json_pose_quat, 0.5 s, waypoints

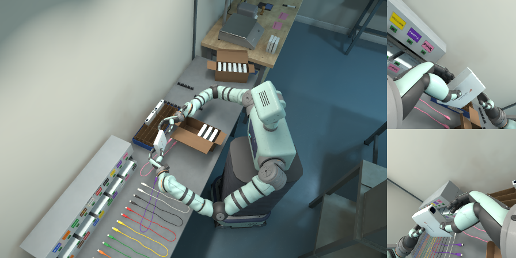R 575 -82 238, 26 97 1, 95 -25 -18, 33, tips 12 17 105, 20 62 106, 5 62 105. L 605 36 239, -25 -97 -1, -95 24 18, 18, tips 13 -24 104, 20 -55 105, 5 -54 104. Base. Camera 492 697 1348, -6 -58 -81, -100 5 3
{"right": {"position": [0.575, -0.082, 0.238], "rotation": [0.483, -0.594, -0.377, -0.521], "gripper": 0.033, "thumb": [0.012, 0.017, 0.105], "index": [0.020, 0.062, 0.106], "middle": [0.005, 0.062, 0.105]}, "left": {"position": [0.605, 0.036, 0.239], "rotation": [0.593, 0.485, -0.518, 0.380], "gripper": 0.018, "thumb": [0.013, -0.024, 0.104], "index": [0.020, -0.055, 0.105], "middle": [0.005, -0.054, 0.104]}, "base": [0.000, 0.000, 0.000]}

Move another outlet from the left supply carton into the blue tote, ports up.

{"right": {"position": [0.578, -0.058, 0.232], "rotation": [0.506, -0.572, -0.346, -0.544], "thumb": [0.013, 0.018, 0.105], "index": [0.020, 0.061, 0.106]}, "left": {"position": [0.605, 0.036, 0.240], "gripper": 0.003, "thumb": [0.014, -0.037, 0.100], "index": [0.019, -0.049, 0.104], "middle": [0.005, -0.048, 0.102]}}
